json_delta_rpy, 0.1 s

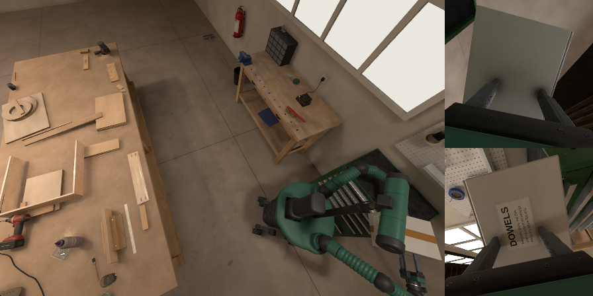R 559 -133 219, 5 100 -1, 0 -1 -100, 80. L 557 127 220, 5 -100 1, 1 1 100, 80. Base. Camera -738 -337 1493, -9 44 -89, 96 26 4

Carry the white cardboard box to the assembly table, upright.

{"left": {"grip": 0.73}, "base": {"forward": -4.6, "left": 0.8, "turn_left": -0.7}}
